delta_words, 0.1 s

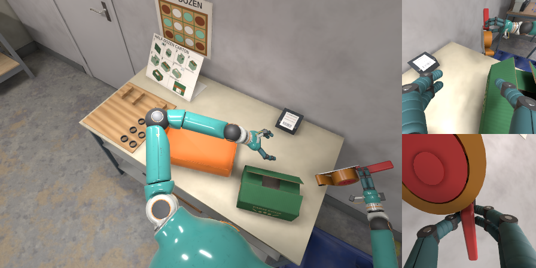R 736 952 439, 6 -7 100, -54 -84 -3, 16, tips 0 -18 146, 12 14 146, -12 16 146. L 313 879 531, 82 57 6, 2 9 -100, 95, tips 0 57 145, 12 -56 146, -12 -56 146. Base. Camera 1117, 0 83 56, 100 1 0

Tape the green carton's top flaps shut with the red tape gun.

R left 1 up 1 tipaway 0 close 15t500528486i500476487m500482493 L left 1 tipaway 0 open 1t500500500i500500500m500500500 B458533450
